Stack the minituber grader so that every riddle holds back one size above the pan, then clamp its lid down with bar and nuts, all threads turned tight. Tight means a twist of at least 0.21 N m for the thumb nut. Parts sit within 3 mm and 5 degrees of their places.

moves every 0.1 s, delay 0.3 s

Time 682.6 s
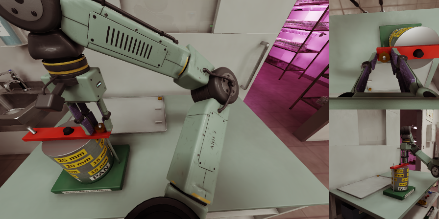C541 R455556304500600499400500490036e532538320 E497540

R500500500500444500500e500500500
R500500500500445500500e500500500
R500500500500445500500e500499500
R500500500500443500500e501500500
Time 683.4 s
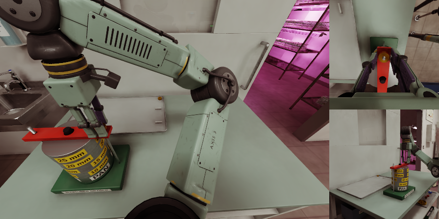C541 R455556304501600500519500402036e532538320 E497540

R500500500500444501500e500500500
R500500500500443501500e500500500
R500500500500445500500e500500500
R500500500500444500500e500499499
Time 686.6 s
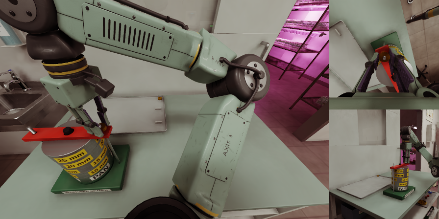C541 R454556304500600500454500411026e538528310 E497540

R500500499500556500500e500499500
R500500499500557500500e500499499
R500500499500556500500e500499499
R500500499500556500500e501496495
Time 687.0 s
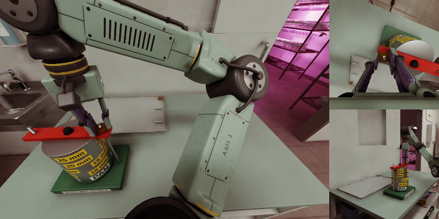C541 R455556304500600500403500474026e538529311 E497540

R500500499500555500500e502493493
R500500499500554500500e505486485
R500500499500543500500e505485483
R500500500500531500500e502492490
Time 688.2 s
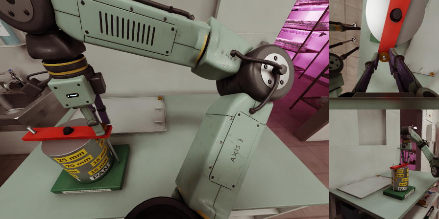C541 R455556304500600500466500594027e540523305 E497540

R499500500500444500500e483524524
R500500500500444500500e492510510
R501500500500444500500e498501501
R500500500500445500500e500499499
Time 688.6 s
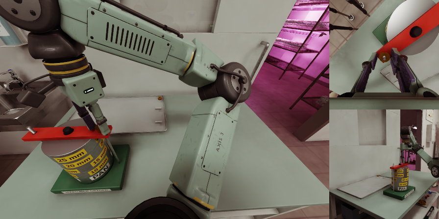C541 R455556304500600499414500551036e534536318 E497540

R500500500500443500500e500499499
R500500500500444500500e500499500
R500500500500445500500e500500500
R500500500500445500500e500500500
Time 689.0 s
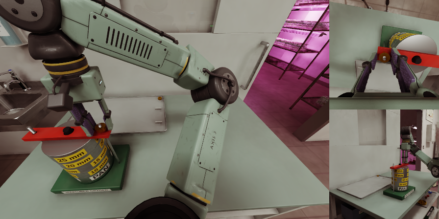C541 R455556304500600499404500471036e532538320 E497540

R500500500500445500500e500500500
R500500500500445500500e500499500
R500500500500444500500e501500500
R500500500500444500500e501499499
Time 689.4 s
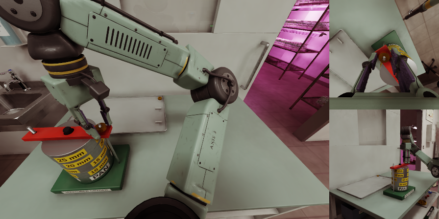C541 R455556304500600500458500409036e532538320 E497540

R500500500499444500500e501500499
R500500500499445500500e500500500
R500500500500444500500e500500500
R500500500500444501500e500500500
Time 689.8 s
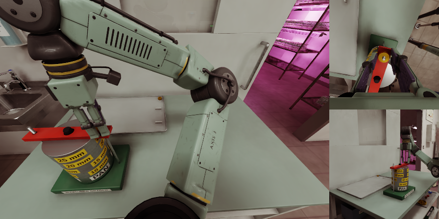C541 R455556304500600500540500408036e532538320 E497540

R500500500500443500500e500500500
R500500500500445500500e500499500
R500500500500444500500e500500500
R500500500500444500500e501500500
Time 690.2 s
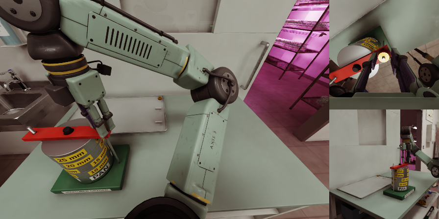C541 R455556304500600500595499468036e532538320 E497540

R500500500499444500500e501500499
R500500500499443500500e501499499
R500500500500446501500e501501500
R500500500500456501500e500500500
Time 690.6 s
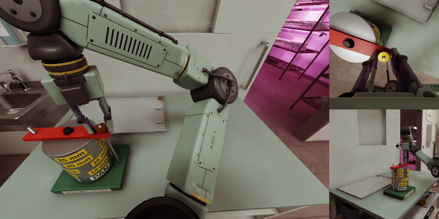C541 R455556304501600500588499547036e532538320 E497540

R500500500500470500464e501499499
R500500500500494500500
R500500500500518500500e510486487
R500500500500538500500e516474476
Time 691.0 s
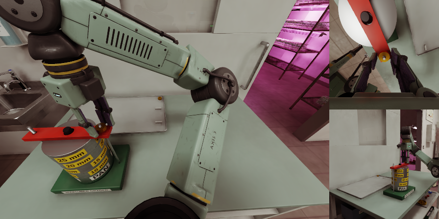C541 R455556304500600500530500595036e532538320 E497540

R500500500500550500500e514476476
R500500500500556499500e507486486
R500500500500557499500e502495495
R501500500501556500500e501498498
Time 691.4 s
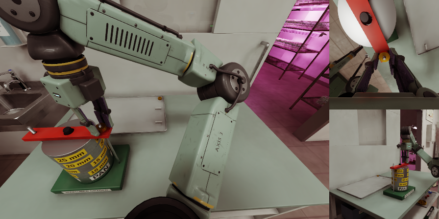C541 R455556304500600500546500589026e536533315 E497540

R501500500501556499500e501499499
R501500500500556499500e500499499
R501500500500557499500e500498499
R501500500500557499500e500498499
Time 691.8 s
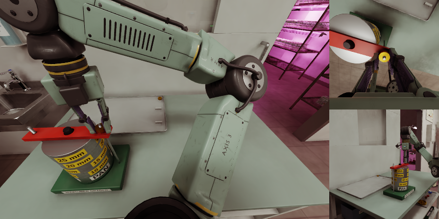C541 R455556304500600500597500525026e538529311 E497540

R501500500500556499500e500499499
R501500500500556499500e498502502
R501500500500555499500e498502503
R501500500500556499500e499500501
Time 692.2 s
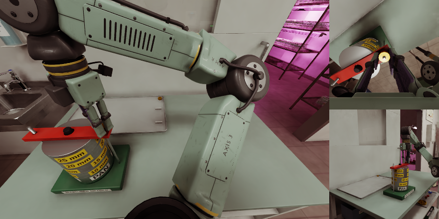C541 R454556304500600500583500445026e538528310 E497540

R501500499500556499500e500499499
R501500499500557499500e500499499
R501500499500556499500e500498499
R501500499500557499500e501498499
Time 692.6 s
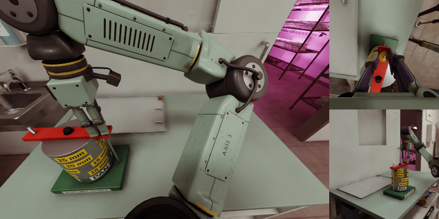C541 R454556304500600500515500401026e538529311 E497540

R501500499500556500500e501499499
R501500499500555500500e501499498
R501500499500556500500e499501501
R500500499500555500500e498503504
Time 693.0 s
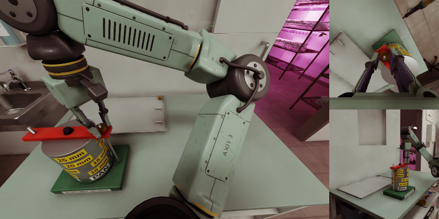C541 R454556304500600500436500423026e538528310 E497540

R500500499500555500500e499502502
R500500499500556500500e500500500
R500500499500556500500e502496496
R500500499500556500500e503494493
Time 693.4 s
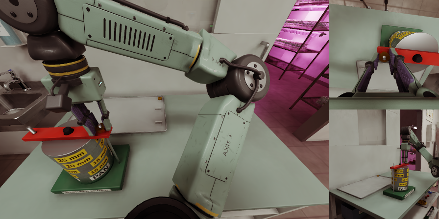C541 R455556304500600500400500495026e538528311 E497540

R500500499500554500500e505486484
R500500499500543500500e506484482
R500500500500532500500e503490489
R500500500500517500500
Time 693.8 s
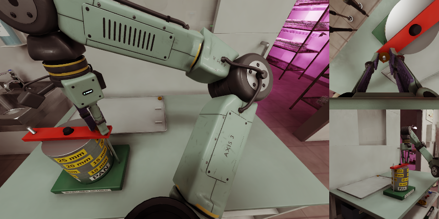C541 R455556304500600500430500572026e539527309 E497540

hold
hold
R500500500500500500511
hold
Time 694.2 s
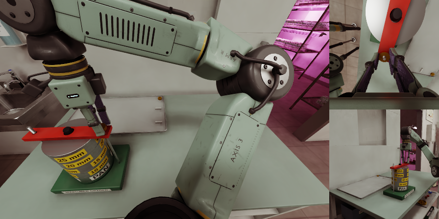C541 R455556304500600500472500596026e541523304 E497540

hold
hold
R500499500
R500495500e497501503
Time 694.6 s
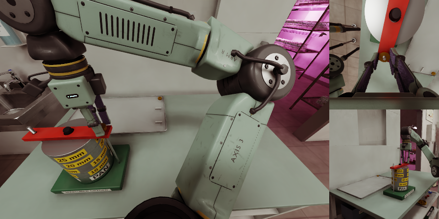C541 R455556304500600500472500596032e541522304 E497540

R500491500500500500497e497501503
R503486504
R508483509502500501500
R517485519504500503500
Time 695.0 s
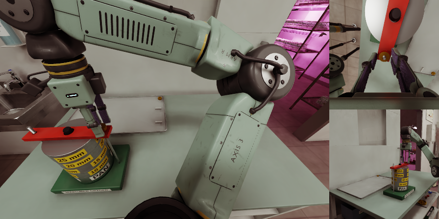C541 R455555304500600500472500596037e540523304 E497540

R525490528506501504500
R529495536508501504500
R530499542510501504500
R529503545510502504500e527513485
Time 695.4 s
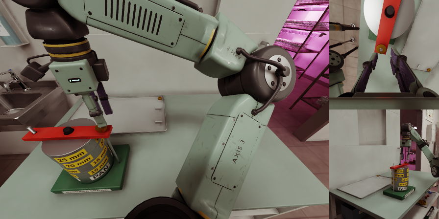C541 R459549309498600503472497596034e543524304 E497540

R526507548510502504500e525511483
R523512549510502503500e519515492
R518517550509502502500
R512522550507502501500
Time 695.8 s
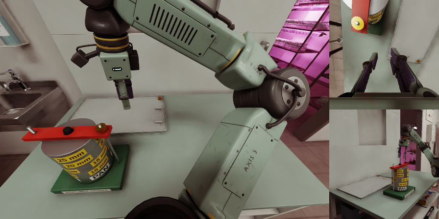C541 R471548326491598515475483595034e554531300 E497540

R507525548506502500500
R504527547504503499500
R501529546502503498500e493510514
R501530547502503498500e491510515
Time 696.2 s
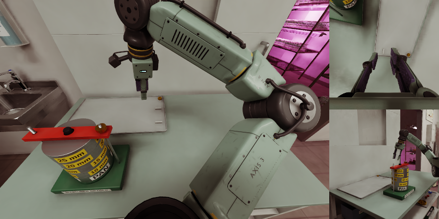C541 R479555347489596527479471593034e560539300 E497540

R501530547502503498500e490511516
R503528548501503499500e488512517
R505527549501502499500e487512517
R507526548501503499500e487512516
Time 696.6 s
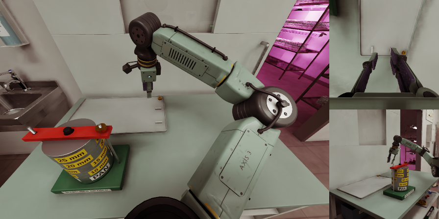C541 R481567367492595531482468593034e557545306 E497540

R508524549500503499500e484511517
R509523548498503499500e480511519
R509524549496503499500e473510522
R508523547493503499500
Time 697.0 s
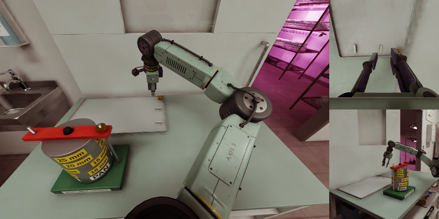C541 R484579388495595531485468594034e552550313 E497540

R507522543489503498500
R505520536488503498500
R503517527490502499500
R501514520492501499500
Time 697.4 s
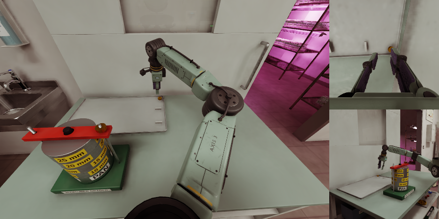C541 R488588408497597524489476596034e540554323 E497540

R500512512495501499500
R499509506498501499500
R500505503
hold
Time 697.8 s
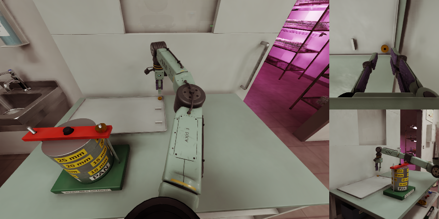C541 R491596421499600507492493599034e516557333 E497540

hold
R499500500
hold
hold
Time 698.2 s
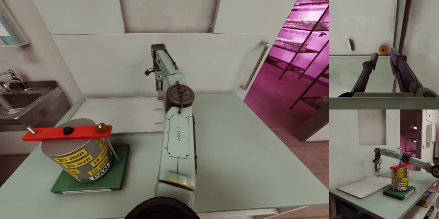C541 R491599422500600505493495600034e511558334 E497540

R500504500499500500500
R500508500498500500500
R500515500497500500500
R500519500497501500500
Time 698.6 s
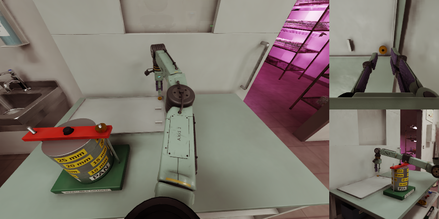C541 R490599422500600505493495600034e511558334 E497540

R500521500498501500500
R500518500499500500500
R500515499499500500500
R500512500
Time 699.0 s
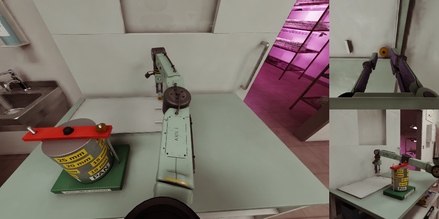C541 R490605422500600501493499600034e508561335 E497540

R500508500
R500505500
hold
hold
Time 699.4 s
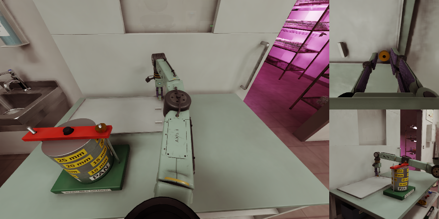C541 R490612422500600500494500600034e509565335 E497540

hold
R500500500500500500466
hold
hold
hold
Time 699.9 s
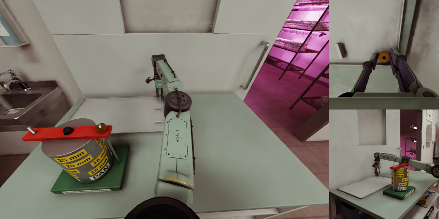C541 R490613422500600500494500600034e510566335 E497540

hold
hold
hold
hold
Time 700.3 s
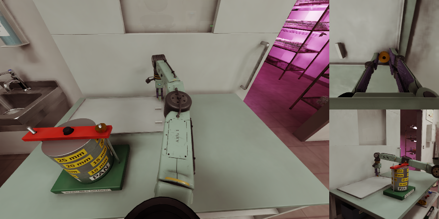C541 R491613422500600500494500600027e510566335 E497540

hold
hold
R500495500
R499490499500499500500
R496483495502494500500e514490496
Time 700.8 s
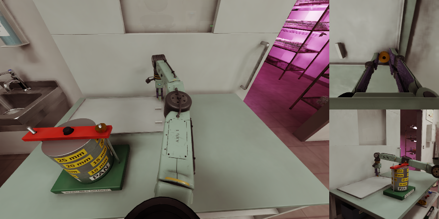C541 R490613422500600500494500600026e510566335 E497540

R494479491505488500500e532487491
R492479484508480499500
R488482478510473499500
R484483475511468498500
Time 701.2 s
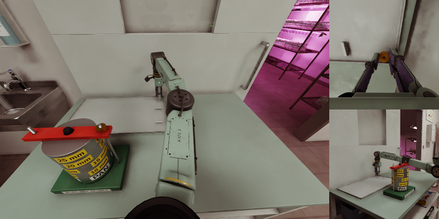C541 R489608421500600502487498599026e512564334 E497540

R482482472511464497500
R481481469510461495500e531491483
R480481468510460494500
R480480467508460492500
